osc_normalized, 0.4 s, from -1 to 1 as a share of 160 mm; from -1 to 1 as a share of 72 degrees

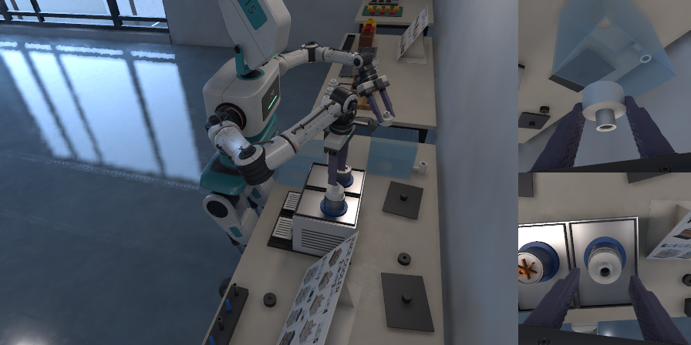R 434 -248 1059, 0 0 -100, -21 -98 0, 67. L 558 259 983, 51 -43 -74, 65 76 0, 53. Base. Camera 537 -1153 1809, -29 72 -63, 94 32 -6

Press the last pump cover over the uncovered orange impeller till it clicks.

[0.000, 0.000, 0.000, 0.000, 0.000, 0.000, -0.04, -0.220, -0.527, 0.145, 0.001, 0.000, -0.056, 0.32, 0.000, 0.000, 0.000]
